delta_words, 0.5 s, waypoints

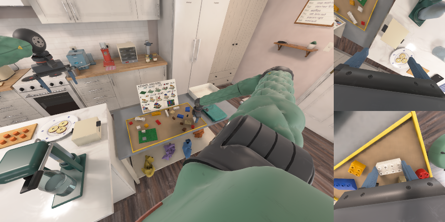R 286 822 751, 0 100 0, 10 0 -99, 62. L -565 317 533, 0 100 0, -71 0 -70, 110. Camera 850, 0 69 73, 100 0 0

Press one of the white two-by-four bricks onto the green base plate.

R left 27 up 45 near 10 ccw 1 close 10 L right 0 tipaway 0
